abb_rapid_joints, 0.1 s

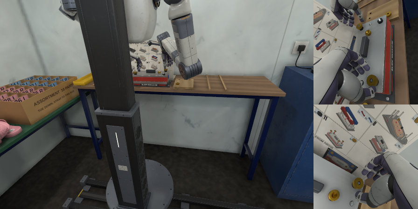R joints 11 13 -30 114 -4 -86 36, 494 -110 947, 0 0 -100, 100 -5 0, 38, tips 15 20 125, 21 73 125, 4 73 126, -13 74 122, -28 76 110. L joints 90 43 -133 120 27 -25 57, 409 99 942, 0 0 -100, -51 86 0, 36, tips 16 -21 124, 21 -72 125, 4 -72 125, -12 -73 122, -28 -75 109. Torso joints 845. Base. Camera -680 -310 1234, 87 21 -45, 21 -98 -5
T_ROB_R: MoveAbsJ [10.5,13.4,-30.5,114.4,-4.3,-85.9,35.7], vmax, fine, tool0;
T_ROB_R: g_MoveTo 37.9;
T_ROB_R: Set_thumb [15.0,20.0,124.7];
T_ROB_R: Set_index [21.1,72.7,125.3];
T_ROB_R: Set_middle [4.1,73.1,125.6];
T_ROB_R: Set_ring [-12.8,74.1,121.7];
T_ROB_R: Set_little [-27.8,76.1,109.5];
T_ROB_L: MoveAbsJ [90.1,43.5,-132.8,120.1,26.9,-24.5,56.8], vmax, fine, tool0;
T_ROB_L: g_MoveTo 35.8;
T_ROB_L: Set_thumb [15.5,-21.1,124.0];
T_ROB_L: Set_index [21.3,-71.9,124.8];
T_ROB_L: Set_middle [3.7,-71.9,124.8];
T_ROB_L: Set_ring [-12.3,-72.8,121.6];
T_ROB_L: Set_little [-27.9,-74.6,109.4];
Set_torso [844.7];
Set_base [0.0,0.0,0.0];

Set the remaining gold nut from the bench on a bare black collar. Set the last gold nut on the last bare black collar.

T_ROB_R: MoveAbsJ [7.7,17.2,-28.2,120.2,-0.9,-86.8,33.5], vmax, fine, tool0;
T_ROB_R: g_MoveTo 38.1;
T_ROB_R: Set_thumb [15.2,19.9,124.8];
T_ROB_R: Set_index [21.1,72.8,125.3];
T_ROB_R: Set_middle [4.2,73.4,125.7];
T_ROB_R: Set_ring [-12.8,74.2,121.7];
T_ROB_R: Set_little [-27.8,76.3,109.5];
T_ROB_L: MoveAbsJ [88.3,47.1,-128.0,123.0,26.5,-32.7,62.5], vmax, fine, tool0;
T_ROB_L: g_MoveTo 38.2;
T_ROB_L: Set_thumb [14.7,-20.2,124.0];
T_ROB_L: Set_index [21.3,-73.4,124.8];
T_ROB_L: Set_middle [4.4,-73.5,124.8];
T_ROB_L: Set_ring [-12.3,-74.3,121.5];
T_ROB_L: Set_little [-27.9,-76.1,109.4];
Set_base [0.0,-0.1,0.0];
